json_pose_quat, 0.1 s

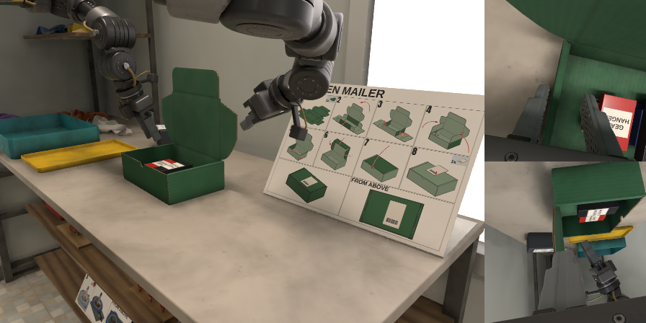R 594 -223 188, 3 82 -57, -99 -3 -10, 0. L 555 119 113, 39 -2 -92, -6 -100 0, 34. Base. Camera 22 -817 354, 65 70 -29, 73 -69 0
{"right": {"position": [0.594, -0.223, 0.188], "rotation": [0.353, -0.651, 0.599, 0.304], "gripper": 0.000}, "left": {"position": [0.555, 0.119, 0.113], "rotation": [0.004, 0.979, -0.028, 0.202], "gripper": 0.034}, "base": [0.000, 0.000, 0.000]}

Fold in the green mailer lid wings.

{"right": {"position": [0.601, -0.223, 0.190], "rotation": [0.364, -0.624, 0.613, 0.320]}, "left": {"position": [0.557, 0.125, 0.110], "rotation": [0.004, 0.977, -0.028, 0.210]}}
